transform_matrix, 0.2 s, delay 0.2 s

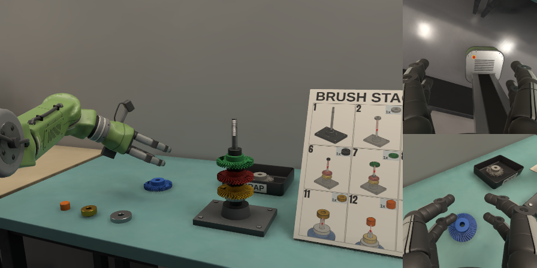R 674 -335 99, 51 -70 -50, -81 -59 1, 47, tips 18 -32 146, 18 32 146, -18 31 146, -18 -31 146. L 345 178 166, 0 0 -100, 0 -100 0, 126, tips 18 74 147, 18 -74 147, -18 -74 147, -18 74 147. Base. Camera -233 -551 360, 97 11 -23, 11 -99 -4
right matrix: 0.296 -0.809 0.508 0.674 -0.399 -0.587 -0.704 -0.335 0.868 0.006 -0.496 0.099; gripper: 0.047; thumb: 0.018 -0.032 0.146; index: 0.018 0.032 0.146; middle: -0.018 0.031 0.146; ring: -0.018 -0.031 0.146
left matrix: 1.000 0.000 0.004 0.345 0.000 -1.000 -0.001 0.178 0.004 0.001 -1.000 0.166; gripper: 0.126; thumb: 0.018 0.074 0.147; index: 0.018 -0.074 0.147; middle: -0.018 -0.074 0.147; ring: -0.018 0.074 0.147
base: 0.000 0.000 0.000

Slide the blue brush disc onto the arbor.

right matrix: 0.319 -0.774 0.547 0.690 -0.387 -0.634 -0.670 -0.322 0.865 0.002 -0.502 0.068; thumb: 0.018 -0.031 0.146; index: 0.018 0.031 0.146
left matrix: 1.000 0.000 0.003 0.345 0.000 -1.000 -0.001 0.178 0.003 0.001 -1.000 0.166
